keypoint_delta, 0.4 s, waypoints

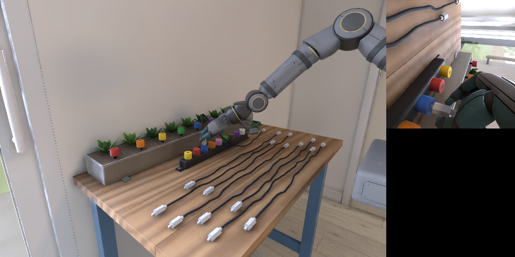R 40 278 764, -44 70 56, -80 -1 -61, 10, tips 12 24 104, 13 56 105, 6 37 57. Base. Camera 354, 0 30 95, 100 1 0

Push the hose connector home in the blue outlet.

R503486502498500499491497493t500499500i500499500m500500504 B500500500
